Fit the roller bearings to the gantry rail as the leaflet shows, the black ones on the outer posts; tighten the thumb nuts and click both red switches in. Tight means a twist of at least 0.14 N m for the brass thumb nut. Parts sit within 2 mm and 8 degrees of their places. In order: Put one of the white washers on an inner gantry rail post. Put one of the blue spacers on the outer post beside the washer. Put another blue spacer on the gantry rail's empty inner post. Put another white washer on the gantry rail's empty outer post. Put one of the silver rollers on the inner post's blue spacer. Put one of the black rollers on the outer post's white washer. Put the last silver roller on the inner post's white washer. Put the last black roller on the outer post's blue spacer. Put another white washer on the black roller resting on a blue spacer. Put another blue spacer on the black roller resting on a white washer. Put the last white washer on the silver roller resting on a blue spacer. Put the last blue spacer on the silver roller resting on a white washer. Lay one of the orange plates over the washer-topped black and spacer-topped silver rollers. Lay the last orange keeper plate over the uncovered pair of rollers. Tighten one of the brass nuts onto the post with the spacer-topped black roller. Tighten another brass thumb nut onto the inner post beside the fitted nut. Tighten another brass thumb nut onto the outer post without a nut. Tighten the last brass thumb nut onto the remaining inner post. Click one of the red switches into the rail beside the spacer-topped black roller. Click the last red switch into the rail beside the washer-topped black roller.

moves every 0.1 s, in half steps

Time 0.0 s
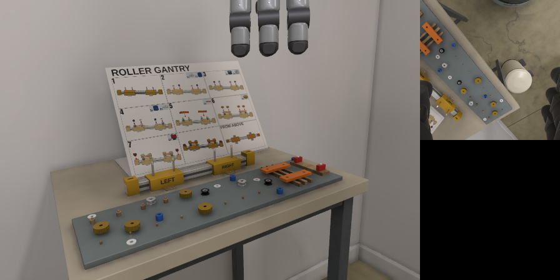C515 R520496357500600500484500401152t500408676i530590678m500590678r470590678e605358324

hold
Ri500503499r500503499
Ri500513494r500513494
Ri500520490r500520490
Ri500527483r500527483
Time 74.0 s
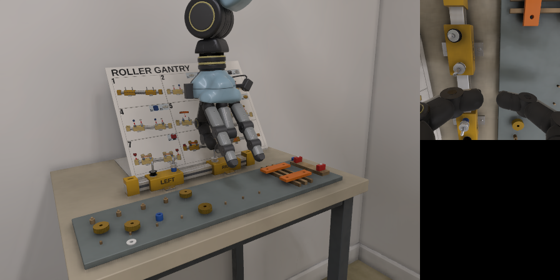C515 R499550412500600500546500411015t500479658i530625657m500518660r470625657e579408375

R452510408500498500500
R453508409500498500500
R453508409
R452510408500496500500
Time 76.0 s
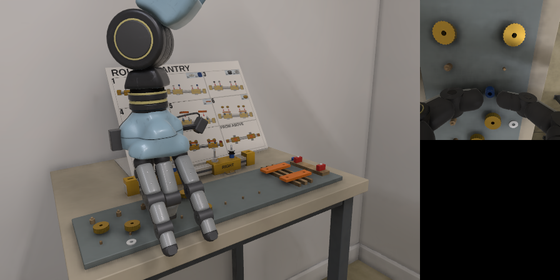C515 R474563367500600500550500413015t500479658i530625657m500518660r470625657e557414355

R501510499
R500504500
R500500500
hold
hold
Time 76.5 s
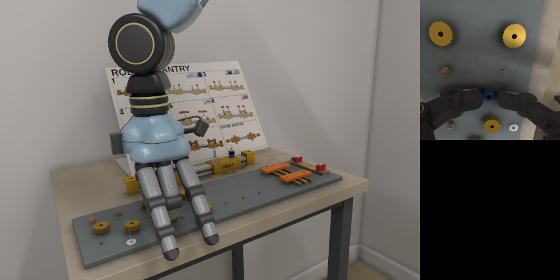C515 R475564367499600500550500413015t500479658i530625657m500518660r470625657e556415355

hold
Rt500504500m500496500
Rt500505500m500495500
Rt500505500m500495500
Rt500504500m500494500
Rt500504500m500494500
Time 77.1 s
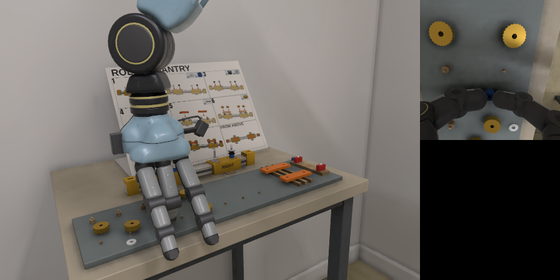C515 R475564367499600500550500413005t500484659i530625657m500513661r470625657e556415355

Rt500500499i500499501m500498499r500499501
Rt500501498i500495505m500497497r500496503
Ri500493506r500495504
R500490503i500493506r500494505
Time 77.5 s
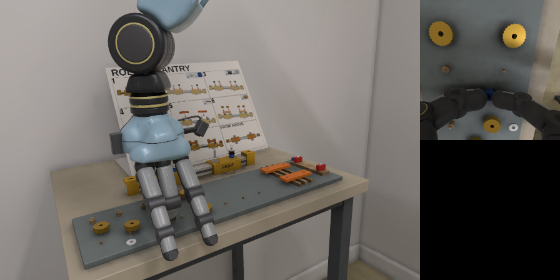C515 R475564367499600500550500413005t500484658i530621660m500512660r470621660e556415355

R498468507i500495504r500492506
R494454525499500499500i500496503r500492506
R487454556
R479462583i500497502m500498499r500496502
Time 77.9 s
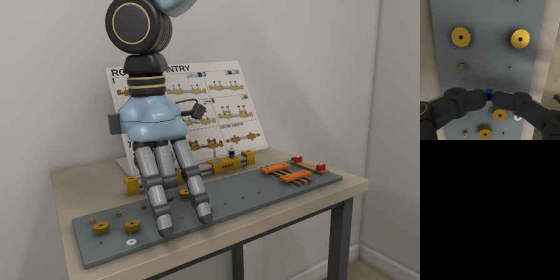C515 R473556373500600500550500413005t500484658i530615665m500512660r470613666e559413357

R476470591
R477474593i500497502r500499501
R477474593
R479476591
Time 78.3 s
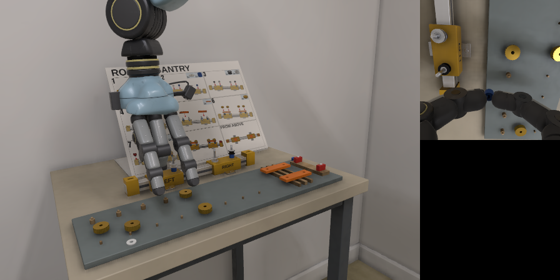C515 R469549392500600499550499413005t500484658i530612667m500512660r470611667e561419364

R479478583
R484486565
R489496544
R494504522
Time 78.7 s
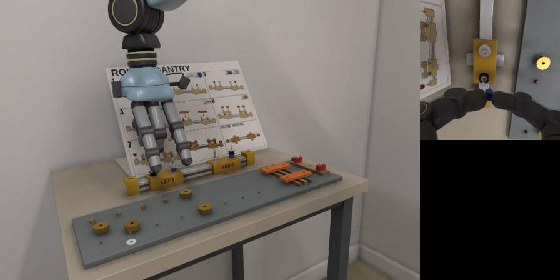C515 R465546407500600499550499413005t500484658i530612667m500512660r470611668e561427369

R497502508
hold
hold
R500500500
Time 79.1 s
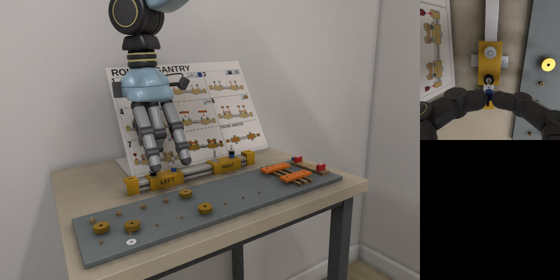C515 R465547408500600499550499413005t500484658i530612667m500512660r470611668e560428369

R500504500
R500510500
R500514500
R500514500
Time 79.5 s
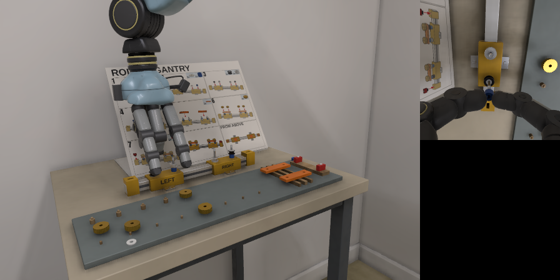C515 R465549408500600499550499413005t500484658i530612667m500512660r470611668e560429369

R500512500
R500512500
R500512500
R500516500
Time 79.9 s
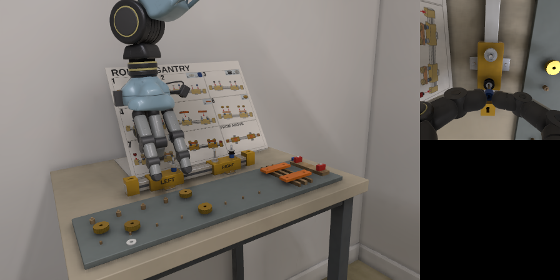C515 R465551408500600499550499413005t500484658i530612667m500512660r470611668e559430369

R500518500
R500520500
R500518500
R501514499i500498501
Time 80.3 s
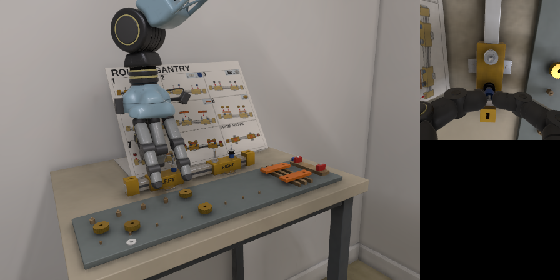C515 R465555408500600499550499413005t500484658i530612667m500513660r470611668e559433370

R501508499
hold
hold
R500500500t500501499m500498499
